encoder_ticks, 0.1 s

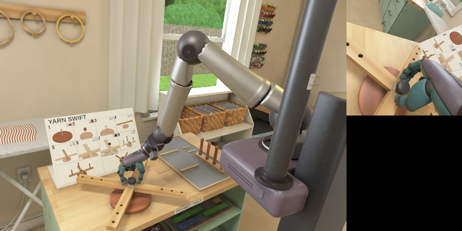R joints -52 62 -13 103 -46 -29 33, 394 378 878, 0 -2 -100, 40 92 -1, 39, tips 15 20 124, 23 74 126, 6 74 125, -10 40 66, -21 39 60. Torso joints 839. Camera -418 611 1479, 85 -40 -35, -40 -91 9
1451,2753,1904,3218,1522,1720,2419,39,15,20,124,23,74,126,6,74,125,-10,40,66,-21,39,60,839

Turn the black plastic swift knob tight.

1511,2786,1887,3111,1080,1573,2506,39,15,20,124,23,74,126,6,74,125,-10,40,65,-21,39,60,840
